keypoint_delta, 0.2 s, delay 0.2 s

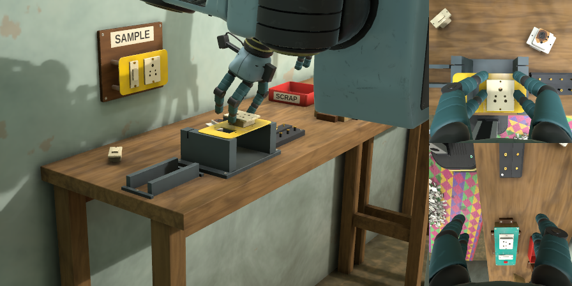R 262 291 1483, 0 100 0, -79 0 61, 112, tips 19 -66 131, 19 66 131, -19 66 131, -19 -66 131. L 43 335 1264, -30 93 23, 61 0 79, 39, tips 19 27 131, 19 -27 131, -19 -30 131, -19 30 131. Base. Camera 434, 0 31 95, 100 0 0

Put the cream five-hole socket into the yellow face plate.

Ri500500500m500500500r500500500 L500506500503499503497499496t500500500i500500500m500528492r500472492 B500500500
